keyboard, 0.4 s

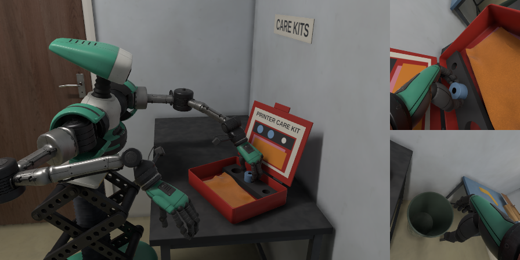R -45 556 708, 8 100 -3, 90 -9 -42, 70, tips 15 4 125, 21 89 125, 4 90 126, -12 90 122, -28 92 108. L 222 661 1153, 14 98 11, -59 0 81, 38, tips 14 -14 124, 23 -67 126, 5 -66 126, -10 -43 56, -22 -42 51. Base. Camera 716, 0 37 93, 100 0 0

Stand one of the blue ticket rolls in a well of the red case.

R> x1 L> r13 z9 thumb 0 6 0 index 0 -9 0 middle 0 -9 0 ring 0 1 2 little 0 0 1
